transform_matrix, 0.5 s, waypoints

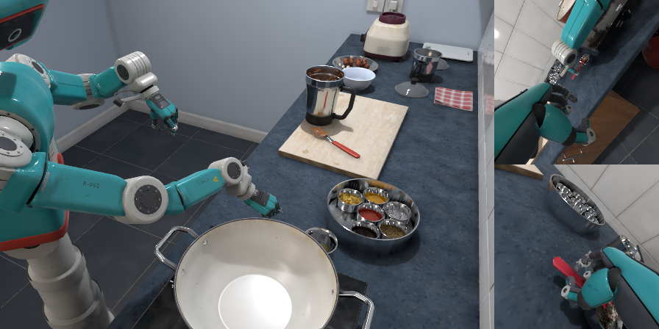R 489 -69 35, 19 17 -97, 78 -63 4, 4, tips 11 20 72, 12 39 74, 4 30 42, -7 28 37, -15 27 34. L 298 121 182, 0 -1 -100, -64 77 0, 16, tips 10 -13 72, 11 -48 73, 4 -29 49, -6 -27 43, -14 -26 39. Camera 237 -654 655, 26 76 -60, 95 -32 0
right matrix: 0.602 0.776 0.188 0.489 0.758 -0.629 0.171 -0.069 0.251 0.040 -0.967 0.035; gripper: 0.004; thumb: 0.011 0.020 0.072; index: 0.012 0.039 0.074; middle: 0.004 0.030 0.042; ring: -0.007 0.028 0.037; little: -0.015 0.027 0.034
left matrix: -0.770 -0.639 -0.004 0.298 -0.638 0.770 -0.005 0.121 0.006 -0.002 -1.000 0.182; gripper: 0.016; thumb: 0.010 -0.013 0.072; index: 0.011 -0.048 0.073; middle: 0.004 -0.029 0.049; ring: -0.006 -0.027 0.043; little: -0.014 -0.026 0.039

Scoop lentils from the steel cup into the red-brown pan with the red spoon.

right matrix: 0.349 0.936 0.053 0.466 0.936 -0.351 0.037 -0.054 0.053 0.036 -0.998 0.033; gripper: 0.000; thumb: 0.011 0.025 0.069; index: 0.013 0.034 0.071; middle: 0.004 0.029 0.045; ring: -0.007 0.028 0.039; little: -0.014 0.027 0.036
left matrix: -0.769 -0.639 -0.004 0.298 -0.639 0.769 -0.007 0.121 0.008 -0.002 -1.000 0.182; thumb: 0.011 -0.013 0.072
